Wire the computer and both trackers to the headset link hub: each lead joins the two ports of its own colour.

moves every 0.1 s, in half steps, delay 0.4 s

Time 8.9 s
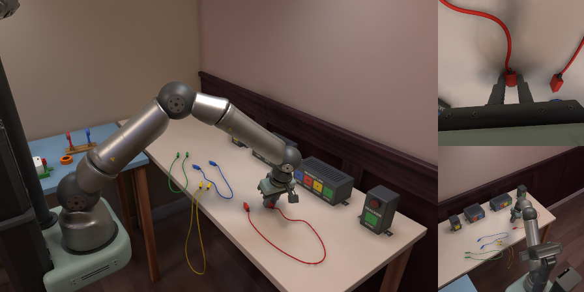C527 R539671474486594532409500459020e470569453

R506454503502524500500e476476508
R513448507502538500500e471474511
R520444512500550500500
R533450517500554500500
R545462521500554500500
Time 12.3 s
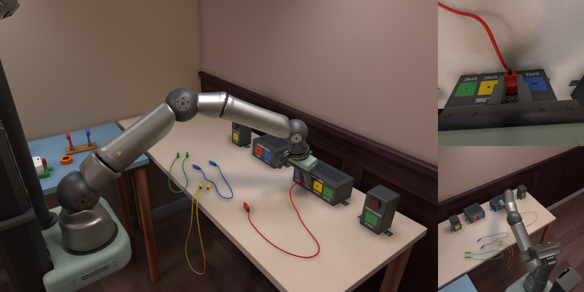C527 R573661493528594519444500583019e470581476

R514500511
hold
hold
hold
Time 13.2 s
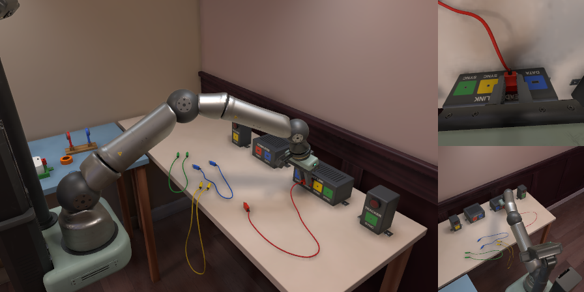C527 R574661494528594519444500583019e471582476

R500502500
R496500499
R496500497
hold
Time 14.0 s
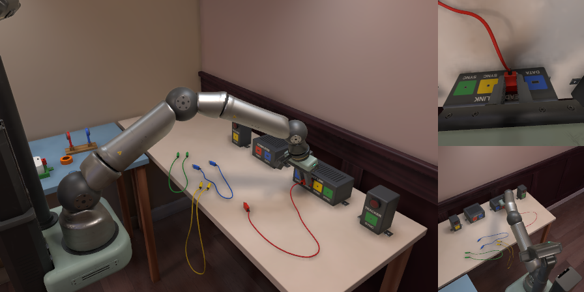C527 R574661494530593520444500583019e470580476

hold
R498492498
R495478495
R489462494500494500490
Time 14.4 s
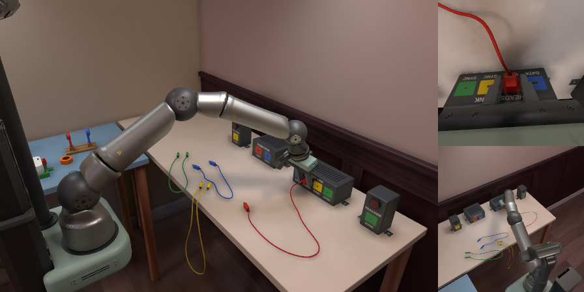C527 R574661494530593520444500583032e470580476

R483448493500484500500
R466444485500472500500
R442446475500458500500
R423456465500450500500
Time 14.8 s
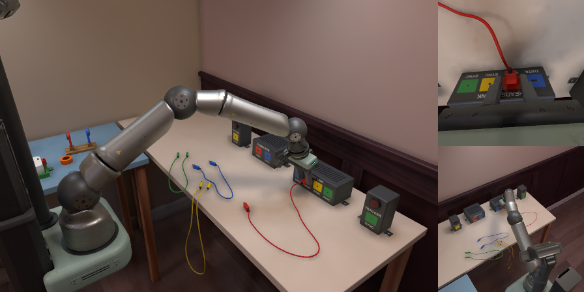C527 R573659493529593520444500583032e469578476

R415470464500448502500e457442459
R413484463500448502500e458452464
R411494463500448502500
R410504460498448502500
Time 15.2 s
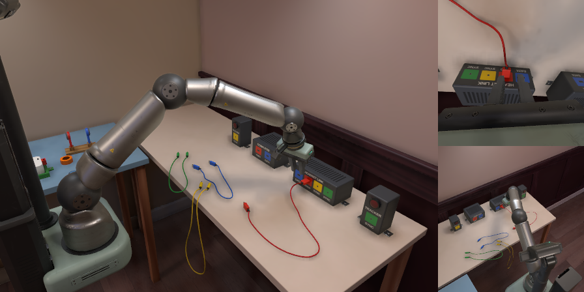C527 R563646489524593527424500566022e463568469

R412512461498448502500
R414524461500448502500
R418536462500448502500
R430544470500450500500
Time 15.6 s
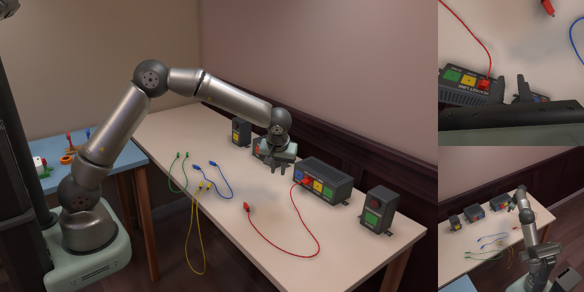C527 R544643480511594534405500531022e454556460

R451550478498454500500
R472544487498462500500
R487534493500472502500
R496520497500484502500
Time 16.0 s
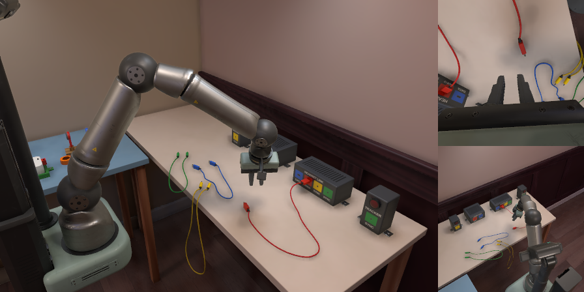C527 R525649472497594535400500491022e448550453

R500510500
hold
hold
hold
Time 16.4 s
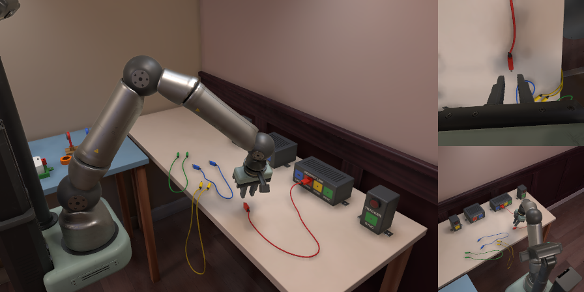C527 R519658469488594532406500466022e450552451

R496510499505500485500
R490522498512500470500
R486526497516502460500
R490526498517502454500e466476467
R493522497514502460500
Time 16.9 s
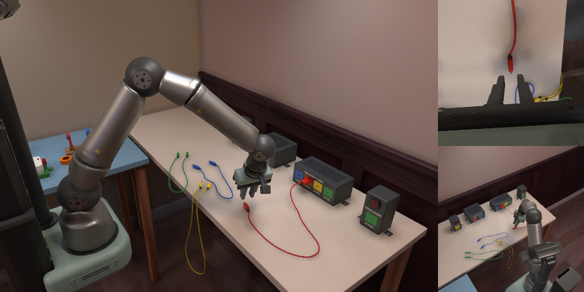C527 R519658469488594532406500465022e451552451

R494520497507502473500
R498516498503500486500
R500514500
R506510503
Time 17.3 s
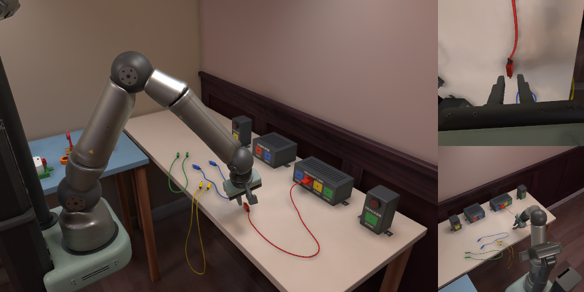C527 R517664469515589542410530468022e444547445

R511506504
R513508507
R513510507
R509510506499500508500
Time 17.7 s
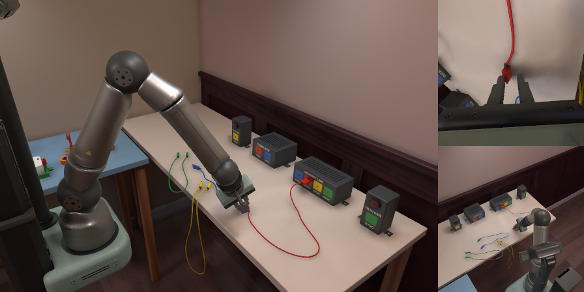C527 R517667468526585545415543469022e444547441

R506510503495500515500
R502512502491500527500
R502506500489500535497
R500504500492500523496
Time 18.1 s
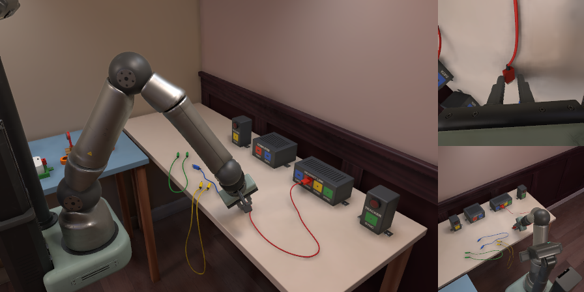C527 R519667469527585545415543469022e446548441

R500502500496500509500
R500504500495500515500
R502508500491500527500
R500510500489500526500
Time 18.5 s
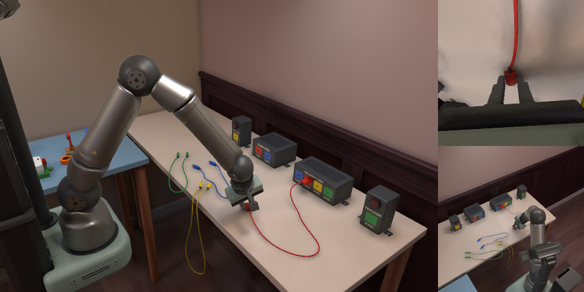C527 R520669470511591541409526468020e450551447

R500512500492500521500
R500512500496500511500
R500514500499500504496
R500512500500500500509
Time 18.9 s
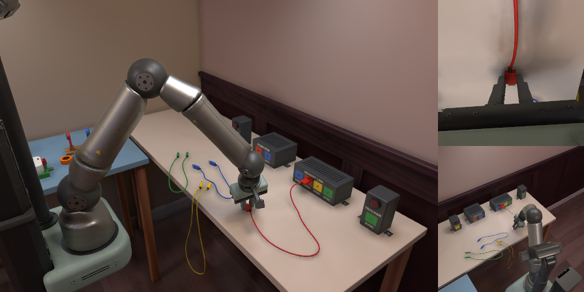C527 R520669470498593536406511467019e454554451

hold
hold
hold
hold
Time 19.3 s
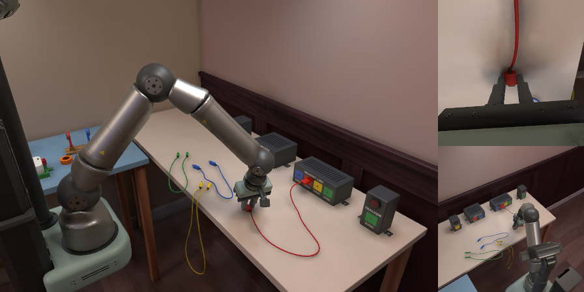C527 R520670470489594532406500466019e457557453

hold
R500492502500500500490
R500474502
R500450508500508500500
R501438516500518500500
R505432538500528500500
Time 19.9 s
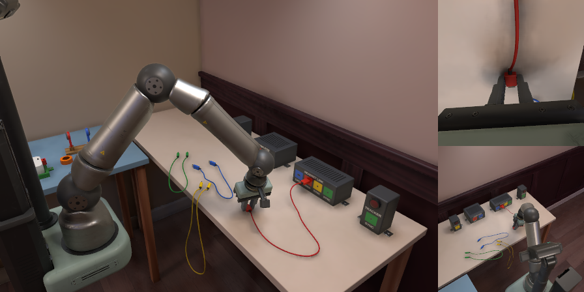C527 R520671470489594532406500466020e458557454

R507432560502536500500
R505440578502538500500
R506454585500538500500
R507468593500540500500
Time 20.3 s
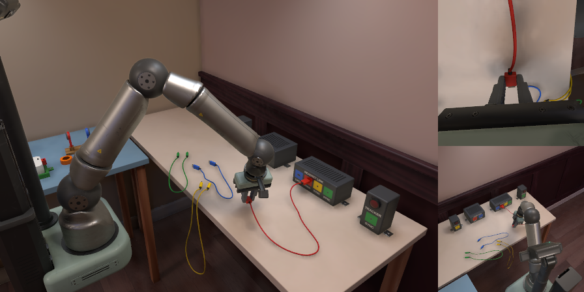C527 R520661472491594532404500473019e452553454

R506478597500540500500e474498542
R504486598500540498500e477502546
R504494598500540498500e483506548
R504502596502540500500e488512551
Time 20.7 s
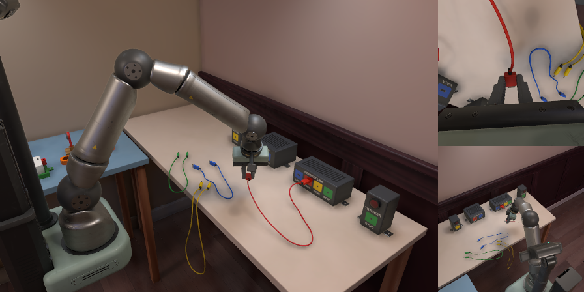C527 R522648487500594534400500501019e443549458

R506510599502540500500
R508518597500540500500
R511526594500540500500
R515536590500540498500
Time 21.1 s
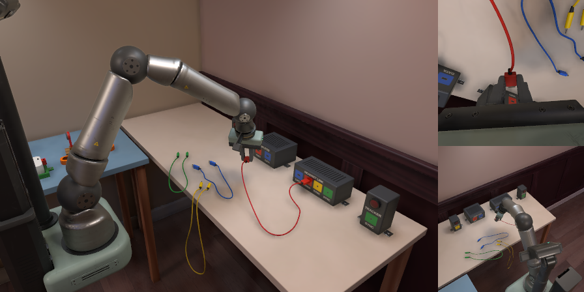C527 R522645509511594532405501532019e438549468

R519544583500538498500
R522546565500536498500
R526542546502532498500
R521530528502524500500
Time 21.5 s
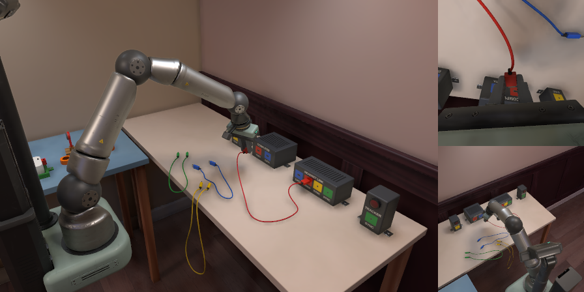C527 R524648528519594528417500556019e437555482

R515520515500516500500
R507510507500508500500
R502502500
hold
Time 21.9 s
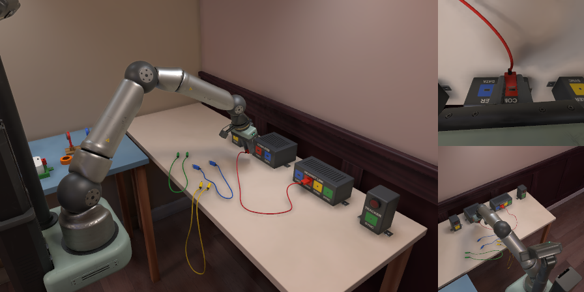C527 R529658546528594521438501579019e438566497

hold
R507502505
R512502510
R512502510
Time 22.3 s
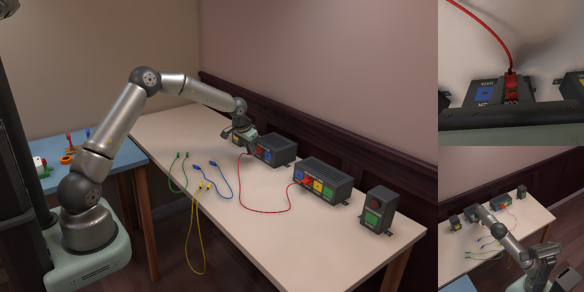C527 R531661548529594519445500583019e439570500

R511500508
R511500506
R511500506
R511500508
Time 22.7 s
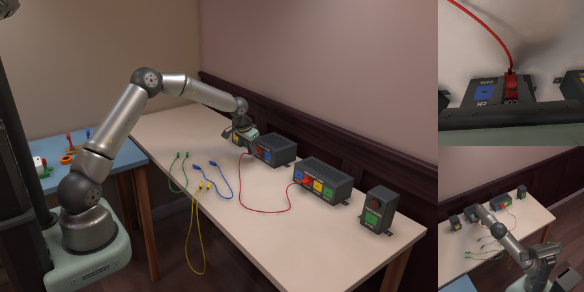C527 R532661549529594519444500583019e440572501

R513500509
R516500511
R518500512503500496500
R516500511
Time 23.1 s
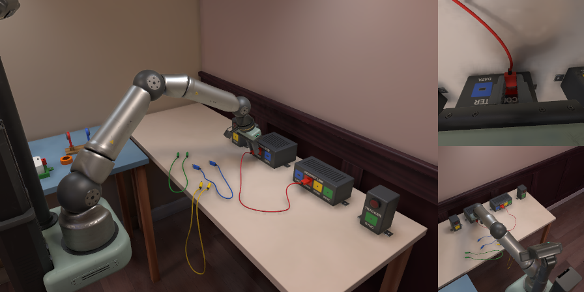C527 R534661550529594519444500583019e442574502

R518500512
R518500512
R516500511
hold
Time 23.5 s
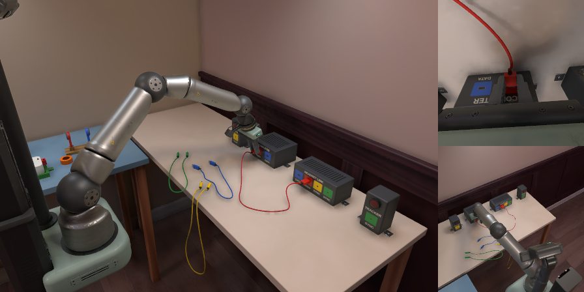C527 R535661551527594518444500583019e443575502

hold
hold
R515500509
R516502511
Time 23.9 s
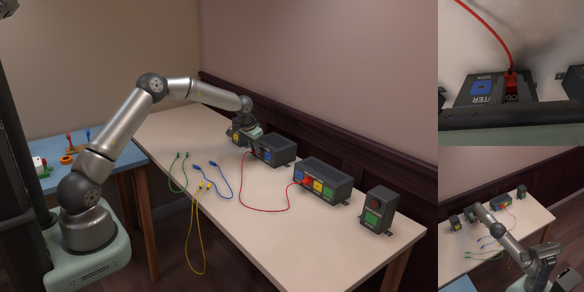C527 R535661551527594518444500583019e443576502

R518502512
hold
R515502509
R509502506
R504502503
R500502500e489496504
R498500500
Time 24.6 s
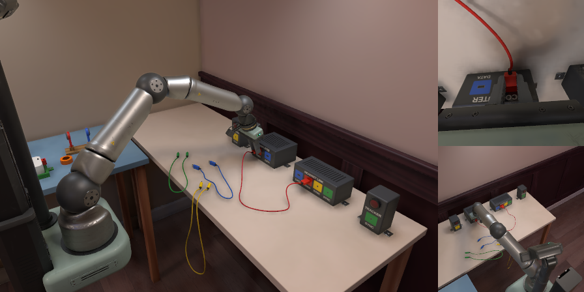C527 R536661551527594518444500583019e444576502

hold
hold
R498500500500500500513
hold
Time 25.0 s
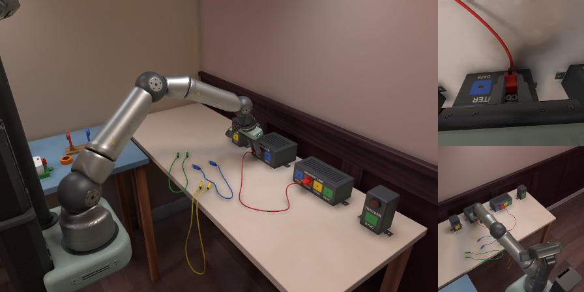C527 R536661551529594519444500583019e442575502

hold
hold
R498492498
R497478495
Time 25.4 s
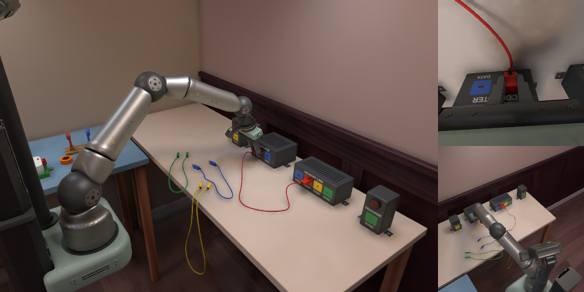C527 R536661551529594520444500583020e442575503

R493468497500494500486
R488464498500482500500
R480464496500468500500
R469464494500456500500
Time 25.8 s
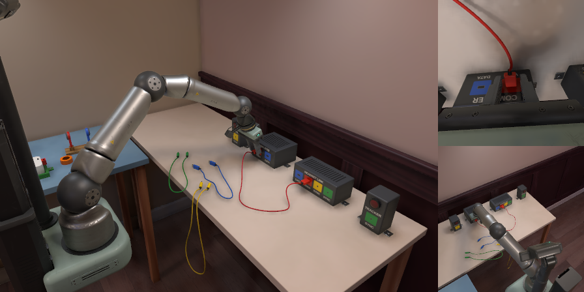C527 R535661551529594520444500583032e442574502

R455468491500448500500
R449476490500446500500
R445484490500446500500
R445490491500446502500
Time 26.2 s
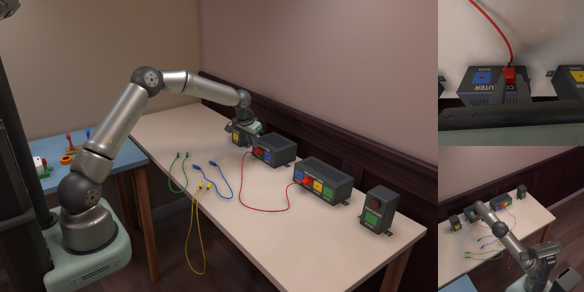C527 R533654551527594522436500577018e441569498

R443494491500446502500
R443498489500444500500
R443500489500444500500e496486479
R445506490498446502500
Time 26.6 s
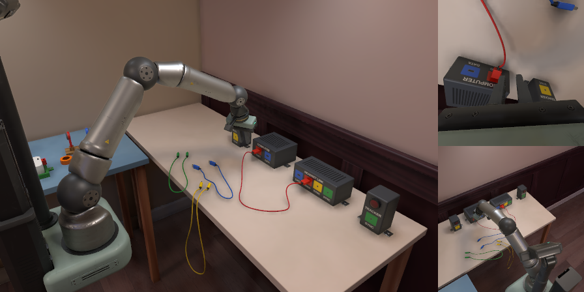C527 R521648548515593532409501542018e439560487

R445510491498446500500
R445514490500446500500
R445520490500446502500
R451526491500444500500
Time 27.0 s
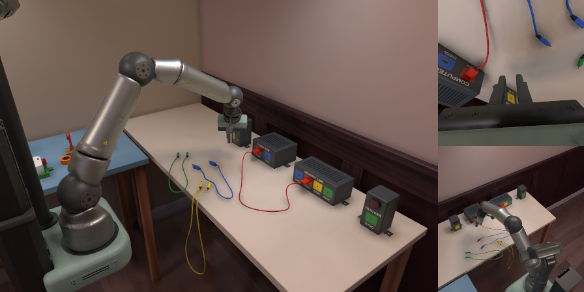C527 R509647546501594535400500501018e439555480

R459530492500448500500
R472532495500454500500
R484528497498462500500
R492522499498472500500
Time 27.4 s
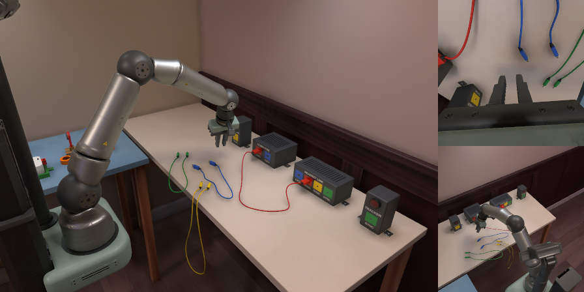C527 R498649544488594533406500465018e439554478

R498512500500482500500
hold
hold
hold
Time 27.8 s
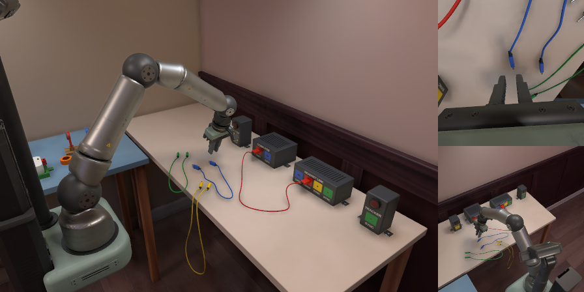C527 R490657542476594525429500430018e442556478

R496512497512502492500
R491526494524502480500
R491530492532502471500
R493528493537502468500e491472451
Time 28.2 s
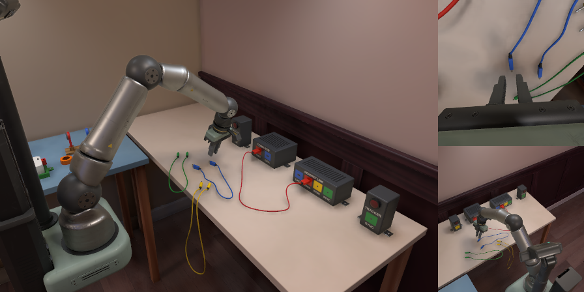C527 R489658542474594523434500424018e444557479

R497524493530502471500e502484456
R499520496520500479500
R500518498510500490500
R500514498
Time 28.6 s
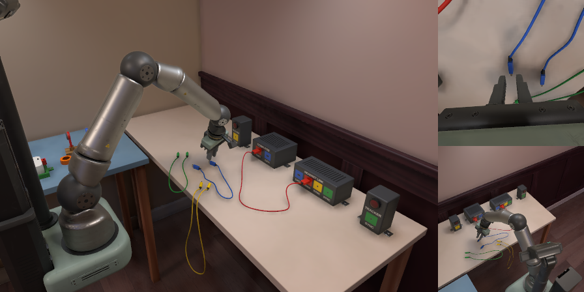C527 R488663541487592538435521427018e442553473

R501510504
R506508509
R508508512
R506510511497500504500
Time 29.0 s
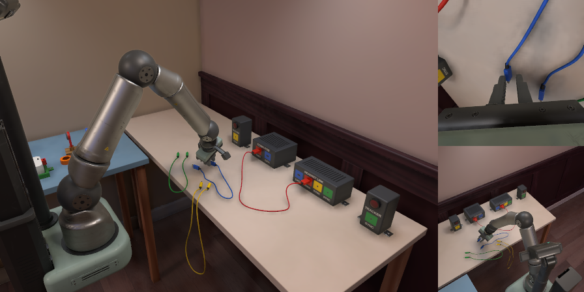C527 R488667540501585552439542433018e444551465

R504510509490500512500
R503510507480498521500
R501508504473498523500
R502502500475500522497
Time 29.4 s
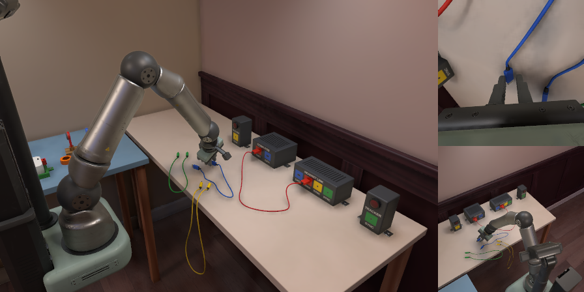C527 R489668542502585553440543433018e445552465

R500500500485500513496
R500500498
R500500500498500500500
R500500500498500500500
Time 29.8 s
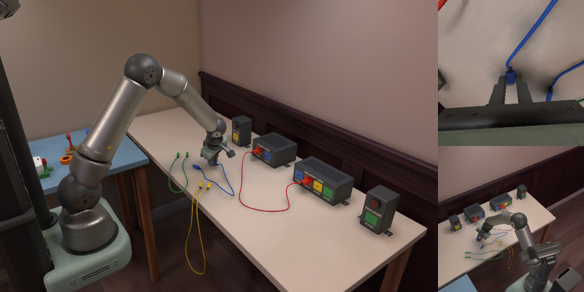C527 R490669543491590542436527428018e445555474

R500502502490500508500
R502506500483500515500
R500508500483500515500
R500510500488500512500
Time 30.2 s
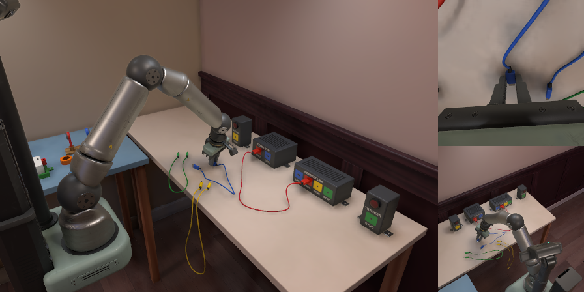C527 R490670543485592535434518427016e445557477

R500512500493500507500
R500514500
R500512500500502500496
R500510500500502500509
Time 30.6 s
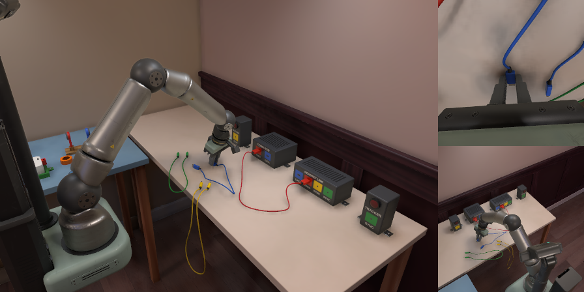C527 R490670543477594526434505425016e447561482

hold
hold
hold
hold
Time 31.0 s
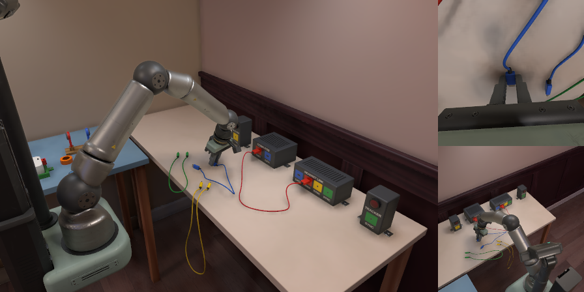C527 R490670543474594523433500425016e448562483

R500492500500500500490
R500476500500502500500
R502460500500510500500e479482494
R507454497500524500500
R518452493500538500500
R529448489500548500500
